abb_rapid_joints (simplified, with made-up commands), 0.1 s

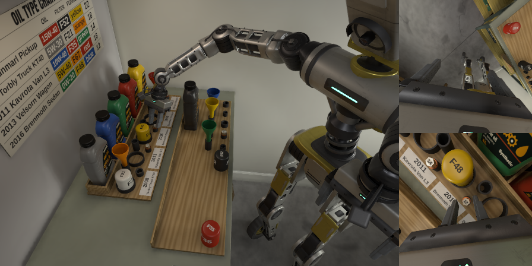R joints 49 77 -76 67 -72 47 -45, 431 -553 57, 32 14 -94, 40 -92 0, 34. L joints 107 59 -82 124 -70 103 -112, 333 216 354, 0 0 -100, 0 -100 0, 110. Torso joints 483. Base. Camera 690 278 812, -36 -62 -69, -86 50 0
T_ROB_R: MoveAbsJ [49.1,77.0,-75.9,66.5,-71.6,47.3,-44.8], v10, fine, tool0;
T_ROB_R: g_MoveTo 33.8;
T_ROB_L: MoveAbsJ [107.2,59.1,-82.1,124.1,-69.5,103.4,-112.0], v10, fine, tool0;
T_ROB_L: g_MoveTo 110.0;
Set_torso [482.6];
Set_base [0.0,0.0,0.0];

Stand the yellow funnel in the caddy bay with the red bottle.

T_ROB_R: MoveAbsJ [51.6,80.2,-74.8,70.6,-73.6,51.0,-42.2], v200, fine, tool0;
